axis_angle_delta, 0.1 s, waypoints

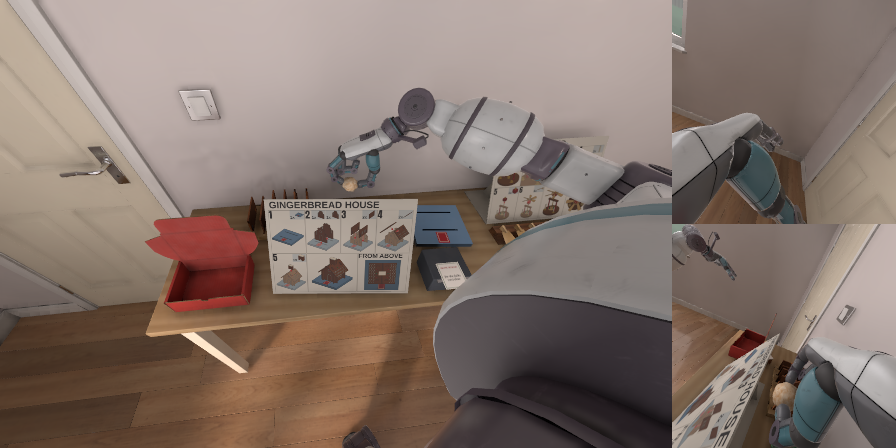R 554 -396 1050, 1 22 -98, 62 77 18, 21, tips 24 29 133, 25 86 135, 9 55 81. L 536 462 1076, 81 -12 -57, -14 -99 0, 119, tips 21 14 152, 30 -130 154, 6 -130 154. Base. Camera 134 -46 1508, 53 -38 -76, -58 -81 0

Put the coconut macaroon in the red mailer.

right position: -3.3 11.5 0.1; rotation: -0.48 -0.18 0.86 5.9; gripper: 0.6; thumb: 0.0 0.2 -0.1; index: 0.1 -0.4 -0.1; middle: 0.0 0.0 0.0
left position: 0.0 0.0 0.0; rotation: -0.05 0.04 -1.00 0.5; thumb: 0.0 0.0 0.0; index: 0.0 0.0 0.0; middle: 0.0 0.0 0.0
base: 0.0 0.0 0.0
